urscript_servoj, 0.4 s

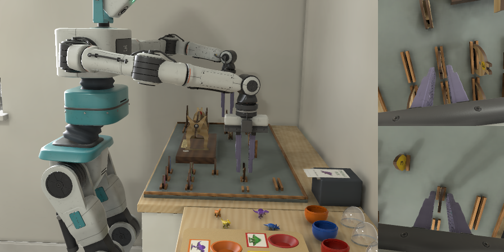R joints 85 31 -97 58 -88 80 -67, 597 -268 51, 0 0 -100, 100 7 0, 24. L joints 96 61 -105 82 -86 81 -66, 503 418 94, 0 0 -100, -100 -7 0, 24. Torso joints 361. Base. Camera 612 -1636 466, -13 97 -20, 99 14 1
servoj([1.4906, 0.5399, -1.6903, 1.0060, -1.5423, 1.4013, -1.1743]) # right
rq_move(206) # right
servoj([1.6781, 1.0580, -1.8319, 1.4253, -1.4963, 1.4148, -1.1455]) # left
rq_move(206) # left
set_torso([0.361])
set_base([0.000, 0.000, 0.0000])

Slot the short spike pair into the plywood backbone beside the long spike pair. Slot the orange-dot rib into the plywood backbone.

servoj([1.4859, 0.5435, -1.6912, 1.0127, -1.5465, 1.3912, -1.1705]) # right
servoj([1.6763, 1.0577, -1.8314, 1.4252, -1.4970, 1.4133, -1.1449]) # left
set_base([0.000, 0.000, -0.0003])
